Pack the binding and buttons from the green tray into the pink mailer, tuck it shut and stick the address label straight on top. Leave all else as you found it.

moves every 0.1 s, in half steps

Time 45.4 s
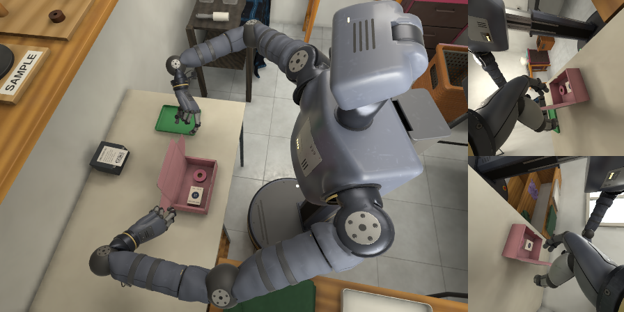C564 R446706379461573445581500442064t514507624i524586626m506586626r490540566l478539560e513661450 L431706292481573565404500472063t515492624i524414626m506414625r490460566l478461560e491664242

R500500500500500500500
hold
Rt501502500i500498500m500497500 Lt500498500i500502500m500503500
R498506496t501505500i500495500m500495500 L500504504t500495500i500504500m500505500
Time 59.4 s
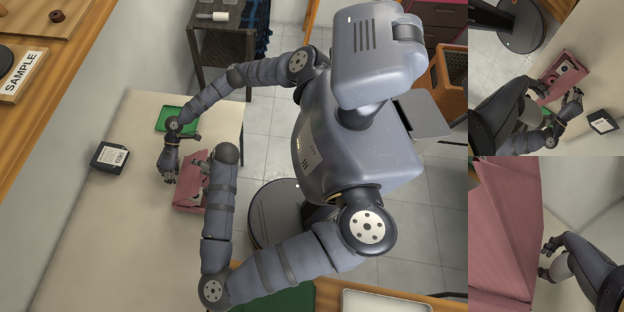C564 R430743340494595470479469407030t515524625i524569626m506569626r490540566l479539560e498685422 L465694332422549538450414508041t515481625i524424625m506425625r490460566l479460560e489655241

Li500499501
R504500498
R508500497 L500500500500500502500
R510500497 L502504500501500506500
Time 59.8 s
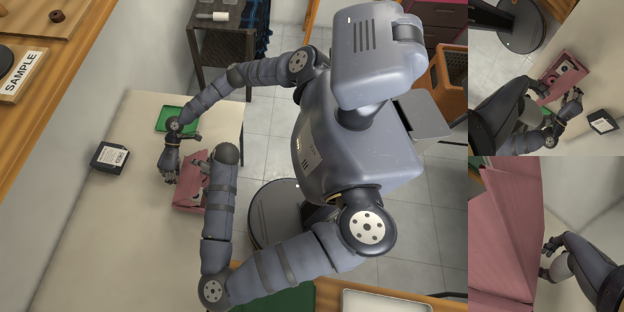C564 R431743340494595470479469407030t515524625i524569626m506569626r490540566l479539560e498685422 L465694332421549538450414508041t515481625i523425625m506425625r490460566l479460560e489655241

R508500497 L506508499502500514500
R506500497 L513514495503500527500i501498500
L519522494506498539500
L521528494507498541500i501495501m500499501
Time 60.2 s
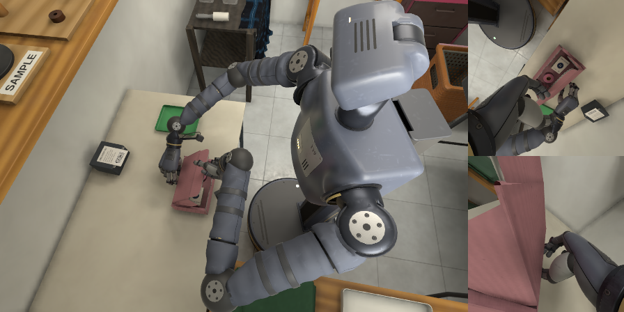C564 R433743340493595470479469407030t515524625i523569626m506569626r490540566l479539560e499685423 L468696331414532539468406505038t515481625i523429625m506427624r490460566l479460560e490659240

L519532494506500537500i501493501m500497501
L513534495505500529500i502491501
L508536497504500521500i502489501m500494501
L504536496502500514500i502487502m500493502
